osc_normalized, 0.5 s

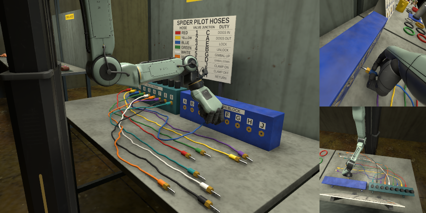R 515 58 53, 14 29 -95, 42 -88 -21, 3, tips 22 39 128, 24 69 131, 8 54 76, -13 52 68. Base. Camera 69 -822 415, 24 93 -29, 97 -25 0

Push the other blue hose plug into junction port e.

[0.053, 0.031, 0.000, 0.000, 0.000, 0.000, 0.95, -0.015, -0.061, 0.025, -0.008, 0.054, 0.023, 0.000, 0.000, 0.000, 0.000, 0.000, 0.000, 0.000, 0.000, 0.000]
